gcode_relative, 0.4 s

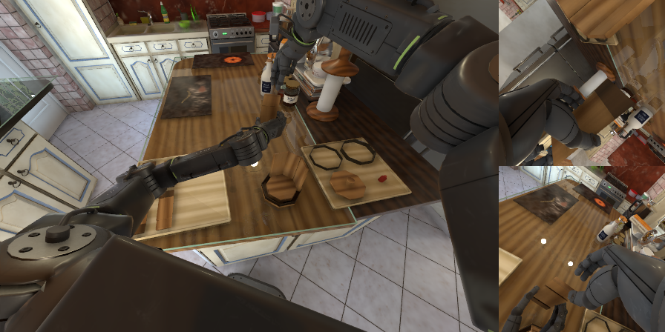R 620 99 367, -21 10 -97, 90 41 -15, 24, tips 13 21 104, 20 58 105, 6 57 105, -8 34 55, -18 33 50. L 589 108 256, 90 42 -14, -39 90 18, 49, tips 13 -6 105, 18 -68 105, 4 -68 106, -11 -69 102, -23 -64 92. Base. Head 18 52. Camera 127 24 611, 58 19 -79, 31 -95 0

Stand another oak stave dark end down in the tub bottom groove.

T1 G91 G1 X-9.4 Y8.2 Z-40.5 A-1.0 B-0.3 C1.4 S24.5
T2 G91 G1 X0.0 Y0.0 Z0.0 A0.0 B0.0 C0.0 S34.6
